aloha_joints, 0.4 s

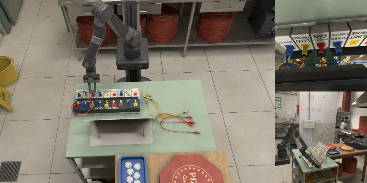R joints 44 40 101 59 25 -96, 434 -293 80, 53 -1 -85, 0 100 -1, 25. Torso joints 537. Base. Camera 1490 17 1536, -58 1 -81, 3 100 -1
[0.763, 0.706, 1.762, 1.028, 0.434, -1.667, 0.22, 0.537, 0.000, 0.000, 0.000]

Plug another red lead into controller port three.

[0.797, 0.467, 1.847, 1.037, 0.434, -1.677, 0.22, 0.537, 0.000, 0.000, 0.000]
